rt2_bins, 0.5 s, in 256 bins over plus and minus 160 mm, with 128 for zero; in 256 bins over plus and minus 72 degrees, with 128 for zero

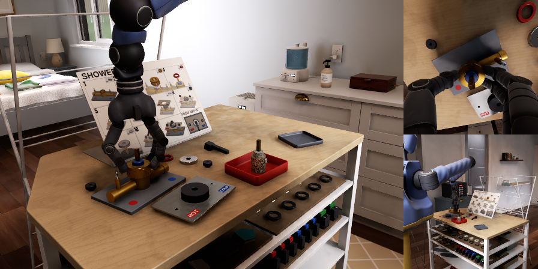R 787 111 76, 1 0 -100, -54 -84 -1, 49, tips 0 -36 176, 15 35 178, -15 36 178. Camera 233 694 420, 50 -80 -33, -85 -52 -4

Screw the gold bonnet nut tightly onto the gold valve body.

0 128 127 128 128 128 31 197 128 128 128 128 128 128 128 128 128
